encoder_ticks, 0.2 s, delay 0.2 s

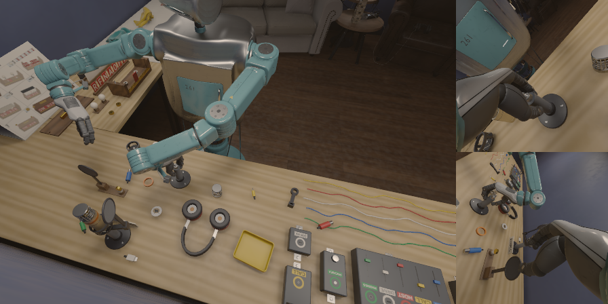R joints 40 70 -15 118 92 -62 -35, 489 -296 250, 39 3 -92, 43 88 21, 46, tips 15 16 124, 21 77 126, 4 78 126. L joints 88 -11 -96 42 112 -108 -134, 440 -13 80, -1 2 -100, 98 -17 -1, 24, tips 15 -26 124, 20 -66 126, 4 -64 126. Torso joints 283. Base. Camera 834 302 823, -58 -15 -80, -26 97 0
2509,2847,1876,3387,3095,1343,1652,46,15,16,124,21,77,126,4,78,126,3046,1922,958,2522,3317,823,521,24,15,-26,124,20,-66,126,4,-64,126,283,0,0,2048

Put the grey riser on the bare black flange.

2507,2846,1875,3387,3094,1344,1651,46,15,16,124,21,77,126,4,78,126,3008,2153,1036,2810,3366,1121,1043,33,15,-23,124,21,-72,126,4,-70,126,284,0,0,2048
